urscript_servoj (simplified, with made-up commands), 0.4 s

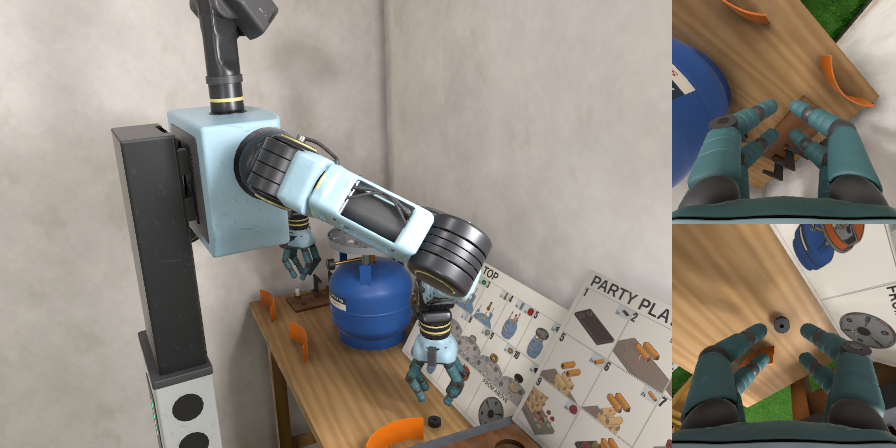R joints 59 53 -106 106 -124 58 -71, 357 -219 781, 1 0 -100, 73 -68 1, 34, tips 19 -25 131, 19 25 131, -19 25 131, -19 -25 131. L joints -24 29 12 121 31 -98 -50, 302 359 847, 0 0 -100, -57 82 0, 12, tips 18 14 131, 19 -14 131, -19 -14 131, -19 14 131. Torso joints 788. Base. Camera -208 -1041 1466, 39 87 -31, 90 -42 -5
right: servoj([1.0351, 0.9190, -1.8553, 1.8447, -2.1675, 1.0162, -1.2399])
right: rq_move(178)
right: set_thumb([0.019, -0.025, 0.131])
right: set_index([0.019, 0.025, 0.131])
right: set_middle([-0.019, 0.025, 0.131])
right: set_ring([-0.019, -0.025, 0.131])
left: servoj([-0.4271, 0.5028, 0.2072, 2.1101, 0.5471, -1.7133, -0.8756])
left: rq_move(228)
left: set_thumb([0.018, 0.014, 0.131])
left: set_index([0.019, -0.014, 0.131])
left: set_middle([-0.019, -0.014, 0.131])
left: set_ring([-0.019, 0.014, 0.131])
set_torso([0.788])
set_base([0.000, 0.000, 0.0000])

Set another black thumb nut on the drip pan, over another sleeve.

right: servoj([1.0437, 0.8844, -1.8995, 1.8045, -2.1697, 0.9793, -1.4481])
right: set_middle([-0.019, 0.025, 0.132])
left: rq_move(229)
set_base([0.000, 0.000, -0.0005])
